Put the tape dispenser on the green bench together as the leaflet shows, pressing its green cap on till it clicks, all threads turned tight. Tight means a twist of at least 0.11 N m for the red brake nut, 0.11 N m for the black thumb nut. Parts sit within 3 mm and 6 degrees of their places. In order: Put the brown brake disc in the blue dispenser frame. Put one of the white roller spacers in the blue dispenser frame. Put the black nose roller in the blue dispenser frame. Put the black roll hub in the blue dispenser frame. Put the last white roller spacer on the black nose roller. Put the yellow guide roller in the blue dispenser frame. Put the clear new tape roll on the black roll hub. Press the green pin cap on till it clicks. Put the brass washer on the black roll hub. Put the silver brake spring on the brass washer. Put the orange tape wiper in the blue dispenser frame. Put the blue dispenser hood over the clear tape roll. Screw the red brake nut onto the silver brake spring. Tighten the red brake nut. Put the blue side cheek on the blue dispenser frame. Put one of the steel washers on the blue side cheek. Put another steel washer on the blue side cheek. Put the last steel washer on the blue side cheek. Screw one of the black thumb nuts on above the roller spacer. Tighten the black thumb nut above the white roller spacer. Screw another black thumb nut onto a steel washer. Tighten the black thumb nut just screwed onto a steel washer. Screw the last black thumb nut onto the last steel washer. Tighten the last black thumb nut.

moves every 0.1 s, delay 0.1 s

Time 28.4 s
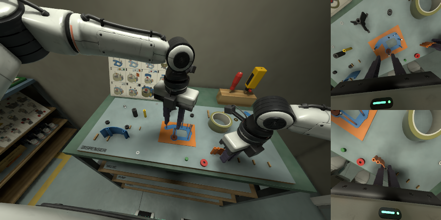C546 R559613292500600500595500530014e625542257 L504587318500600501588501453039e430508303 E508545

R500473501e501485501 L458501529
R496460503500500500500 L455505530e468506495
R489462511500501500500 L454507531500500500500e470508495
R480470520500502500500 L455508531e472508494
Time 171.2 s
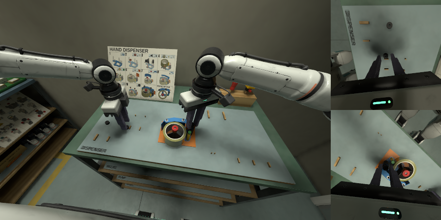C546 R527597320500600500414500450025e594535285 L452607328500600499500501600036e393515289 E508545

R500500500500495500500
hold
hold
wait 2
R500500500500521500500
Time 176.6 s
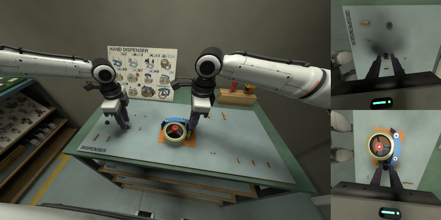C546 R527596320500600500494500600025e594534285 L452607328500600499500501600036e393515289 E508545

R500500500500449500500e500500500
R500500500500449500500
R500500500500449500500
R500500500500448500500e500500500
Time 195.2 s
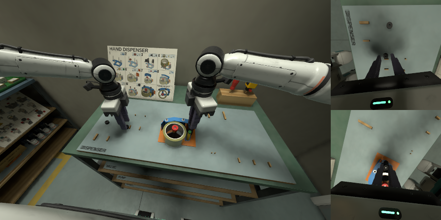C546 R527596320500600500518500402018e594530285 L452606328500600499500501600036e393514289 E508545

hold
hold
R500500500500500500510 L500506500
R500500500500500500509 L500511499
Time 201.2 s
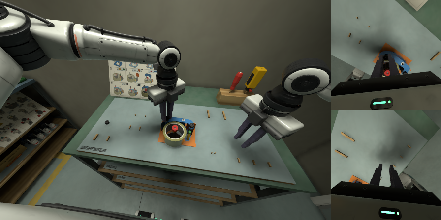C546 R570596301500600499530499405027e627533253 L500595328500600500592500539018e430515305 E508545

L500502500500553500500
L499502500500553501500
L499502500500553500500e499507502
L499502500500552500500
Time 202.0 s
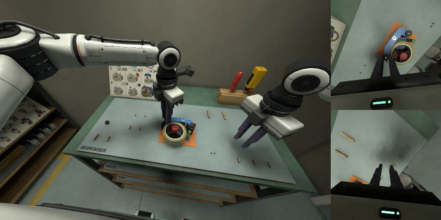C546 R570596301500600499530499405027e627533253 L500595328500600500537500407018e429521306 E508545

L499502500500553500500
L499502500500553501500
L499502500500553501500e500505501
L499502501500553500500
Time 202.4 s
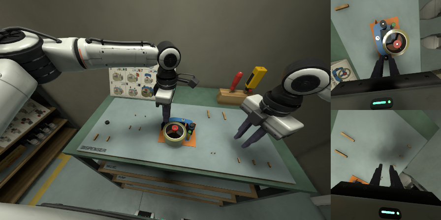C546 R570596301500600499530499405027e627533253 L500595328500600500468500405018e429522307 E508545

L499502501500553500500
L499502501500553500500e498503500
L499502501500552500500
L499502501500552500500
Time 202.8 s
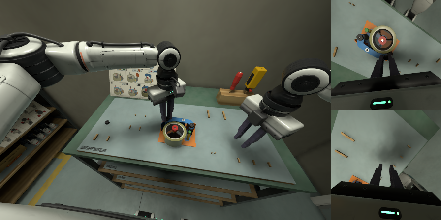C546 R570596301500600499530499405027e627533253 L500595328501600500406500466018e428524307 E508545

L499502501500553500500e500505501
L499502501500553500500
L500502501501553500500
L500502501500553500500e499503500
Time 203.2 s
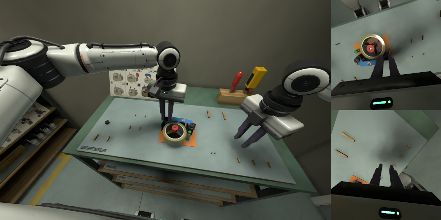C546 R570596301500600499530499405027e627533253 L500595328500600500410500544018e428527307 E508545

L500502501500549500510
L500502501500533500507
hold
L500502501500483500500
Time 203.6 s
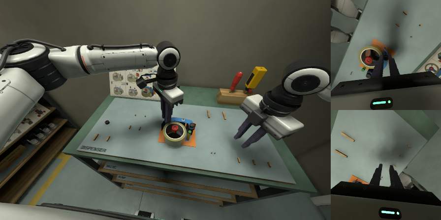C546 R570596301500600499530499405027e627533253 L500595328500600500448500586018e428527307 E508545

L500502501500458500500e501497500
L500501500500448500500
L500500499501447500500
L500500500500447500500e500494499
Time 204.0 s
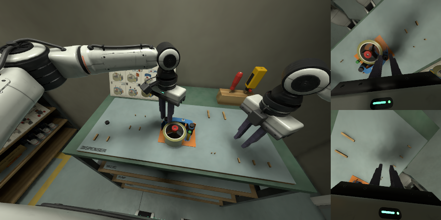C546 R570596301500600499530499405027e627533253 L500596328500600500409500542025e428527307 E508545

L500500501500446500500
L500499500500446500500
L500500500500447500500e500494499
L500500500500446500500
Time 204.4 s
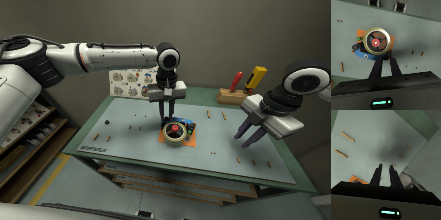C546 R570596301500600499530499405027e627533253 L500596328500600500404500472025e428525307 E508545

L500500500500446500500
L500500500500447500500
L500500500500447500500e502493499
L500500500500446500500
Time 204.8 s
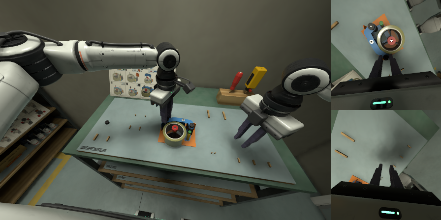C546 R571596301500600499530499405027e627533253 L500596328500600500465500406025e428522306 E508545

L500500500500446500500
L500500500500447500500e502494499
L500500500500447500500
L500500500499446500500e502494499
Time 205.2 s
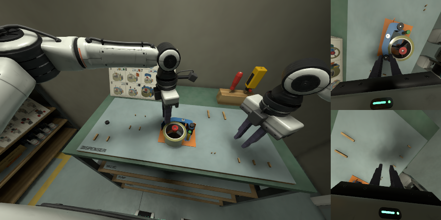C546 R571596301500600499530499405027e627533253 L500596328500600501535501406025e429520306 E508545

L500500500499446500500
L500500500500447500500e501492498
L500501499500447500500
L500500500500446500500
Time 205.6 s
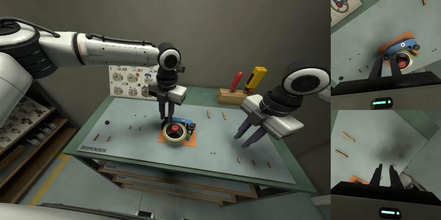C546 R570596301500600499530499405027e627533253 L500596328500600500596500472025e430517305 E508545

L500500500500446500500e502492498
L500500500500446500500
L500500500500447500500
L500500500500447500500e502491497
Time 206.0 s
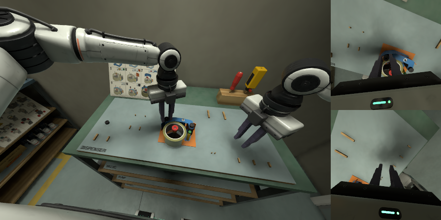C546 R570596301500600499530499405027e627533253 L500596328500600500586501552025e431514305 E508545

L500500500500450500484
L500500500500466500500
L500500500500484500500
hold
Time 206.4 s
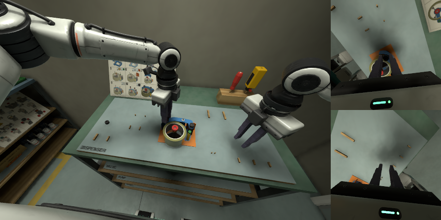C546 R570596301500600499530499405027e627533253 L500596328500600499540501591019e431511304 E508545

hold
L500500500500500500500
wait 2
L500500500500523500500
L500500500500545500500e498505502
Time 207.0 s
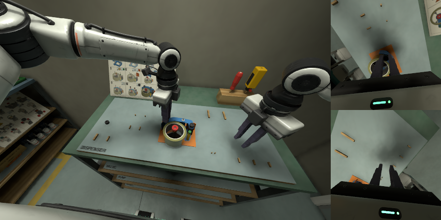C546 R570596301500600499530499405027e627533253 L500596328500600500543501590018e431512304 E508545

L500500500500552500500
L500500500500552500500
L500500500500552500500e498508502
L500500499500553500500
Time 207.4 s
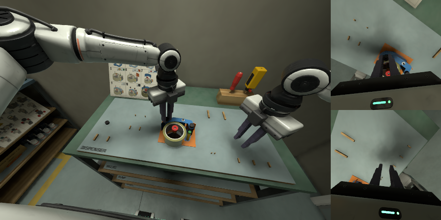C546 R570596301500600499530499405027e627533253 L500596328500600500594500533018e430516305 E508545

L500500499500553500500e498506501
L500500500499553500500
L500500500499553500500
L499500500500552500500e498504501
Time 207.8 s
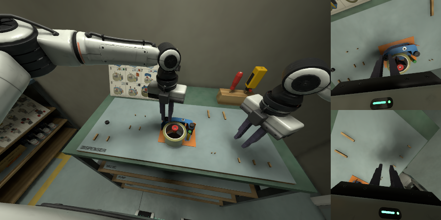C546 R571596301500600499530499405027e627533253 L500596328500600500593500463018e430518306 E508545

L499500500501552500500
L499500500500553500500
L499500500500553500500e499505501
L499500501500552500500
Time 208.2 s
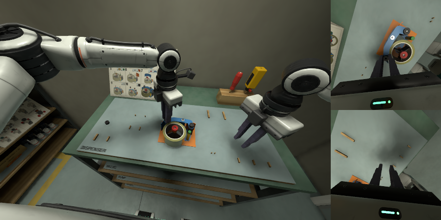C546 R570596301500600499530499405027e627533253 L500596328500600500528500404018e428521306 E508545

L499500501500552501500
L499500501501553500500e500504501
L499500501501553500500
L499500501500552500500
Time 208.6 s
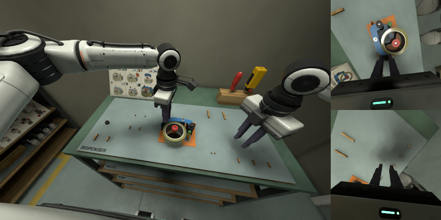C546 R570596301500600499530499405027e627533253 L500596328500600500459500409018e428523307 E508545

L499500502500552500500e501504501
L500500502501553500500
L500500502501553500500
L500500501500553500500e499502500
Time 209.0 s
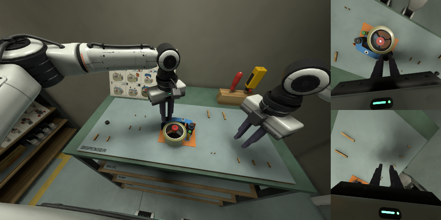C546 R570596301500600499530499405027e627533253 L500596328500600500403500476018e428526307 E508545

L500500502500552500500
L500500502501552500500
L500500501501553499500e498502500
L501500501500550499510
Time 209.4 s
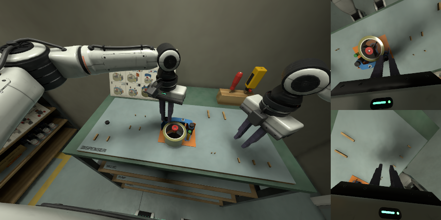C546 R570596301500600499530499405027e627533253 L500596328500600500415500553018e428527307 E508545

L501500501500533500507
L501500501500511500500
L501500501500482500500
L500500500500458500500e498496499
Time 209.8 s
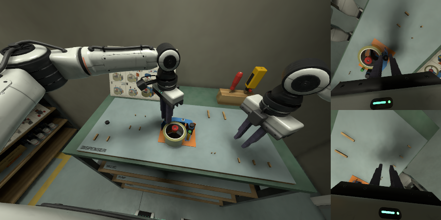C546 R570596301500600499530499405027e627533253 L500596328500600500439500579025e428528307 E508545

L500500500501448500500
L500500500500446500500
L501500500500446500500e499495499
L500500500500446500500
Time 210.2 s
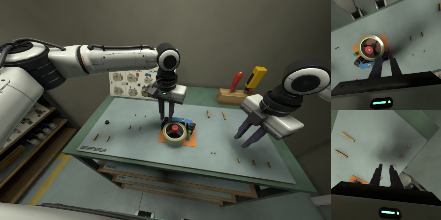C546 R570596301500600499530499405027e627533253 L500596328500600500401500513025e428526307 E508545

L500500500500446500500
L500500500500446500500e500494499
L500500500500446500500
L500499500500446500500
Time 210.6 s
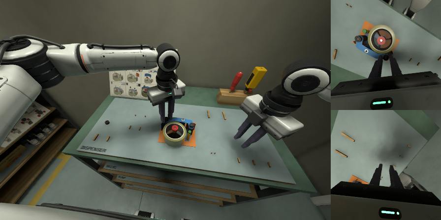C546 R570596301500600499530499405027e627533253 L500596328500600500423500436025e428524307 E508545

L500500500500446500500e501494499
L500500500500446500500
L500500500500446500500
L500500500500447500500e502494499
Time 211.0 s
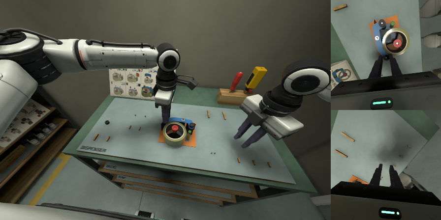C546 R570596301500600499530499405027e627533253 L500596328500600501496501400025e428522306 E508545

L500500500500447500500
L500499500500446500500e503493499
L500500499499446500500
L500500500500446500500e503494499
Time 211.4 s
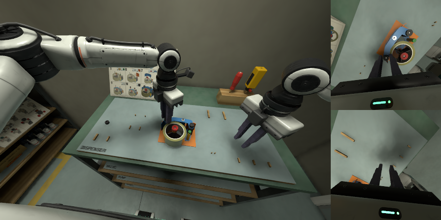C546 R571596301500600499530499405027e627533253 L500596328500600501563501422025e429520306 E508545

L500500500500446500500
L500499500500446500500e501492498
L500500500500446500500
L500500500500446500500e501492498
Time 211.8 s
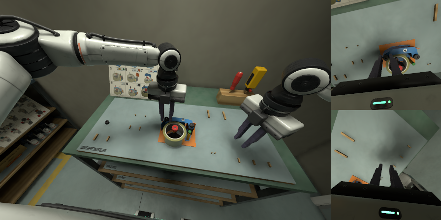C546 R571596301500600499530499405027e627533253 L500596328499600500600501504025e430516305 E508545

L500500500500446499500
L500499500500446499500e501491497
L500500499500446500500
L501500500500450500484
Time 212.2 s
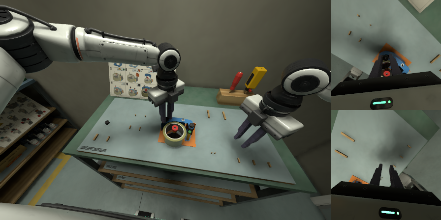C546 R571596301500600499530499405027e627533253 L500596328500600500565500576025e431512304 E508545

L500500500500467500500
L499500501500485500500
L500500501500495500500
hold
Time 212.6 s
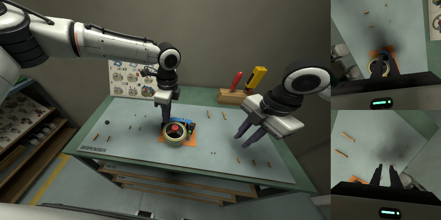C546 R571596301500600499530499405027e627533253 L500596328500600499527501596019e431511304 E508545

hold
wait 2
L500500500500521500500e499500500
L500500500500543500500
L500500501500550500500
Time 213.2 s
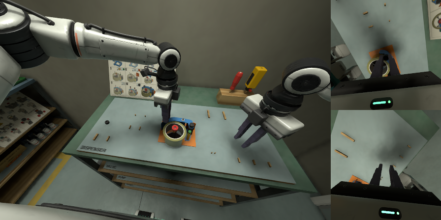C546 R570596301500600499530499405027e627533253 L500596328500600500548500588019e431512304 E508545

L500500501500550500500e498507502
L500500501500550500500
L500500501500551500500
L500500501500551500500e499507502
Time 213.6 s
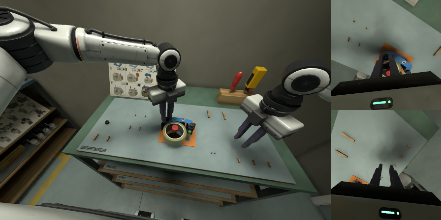C546 R570596301500600499530499405027e627533253 L500596328500600500596500530019e430516305 E508545

L500500501500550500500
L500500501500550500500e499505501
L500500501500551500500
L500500501501551500500
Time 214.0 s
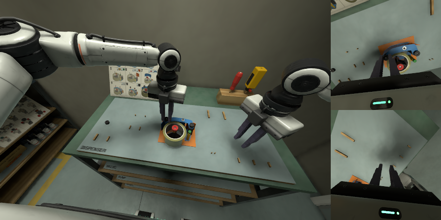C546 R571596301500600499530499405027e627533253 L500596328500600500589500454019e429519306 E508545

L500500501501550500500e498504501
L500500501500550500500
L500500501500551500500
L500500501500551500500e499503500
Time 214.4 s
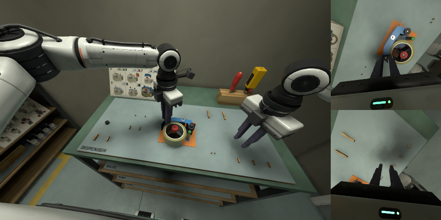C546 R570596301500600499530499405027e627533253 L500597328500600500531500405019e429522306 E508545

L500500501501550500500
L500500501501550500500
L500500501500551500500e500504501
L500500501500551500500
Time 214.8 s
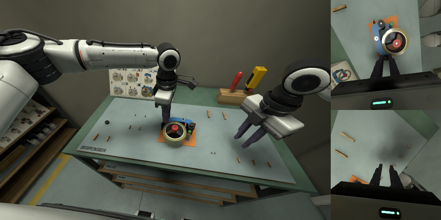C546 R571596301500600499530499405027e627533253 L500596328500600500456500410019e428524307 E508545

L500500501501550500500
L500500501501550500500e498503500
L500500501500551500500
L500500501500551500500e499502500
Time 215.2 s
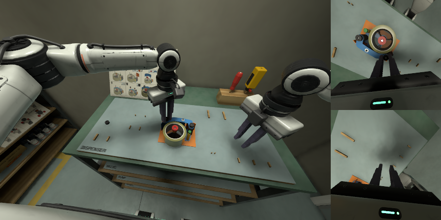C546 R571596301500600499530499405027e627533253 L500596328500600500406500467019e428526307 E508545

L500500501500550500500
L500500500500550500500
L500500500500551500500e499502500
L500500500500551499500
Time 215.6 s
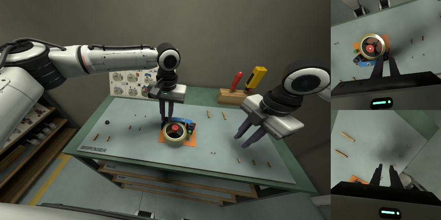C546 R570596301500600499530499405027e627533253 L500596328500600500409500542019e428527307 E508545

L500500500500547500510
L500500500500532500506
L500500500500511500500
L500500501500482500500e501497500
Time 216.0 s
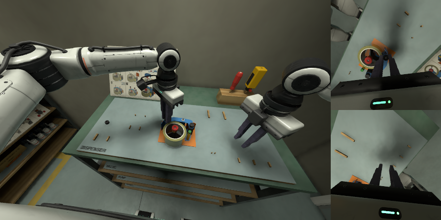C546 R570596301500600499530499405027e627533253 L500596328500600500447500585019e428528307 E508545

L500500501500458500500
L500500500500448500500e499494499
L500501499500446500500
L500500499500446500500
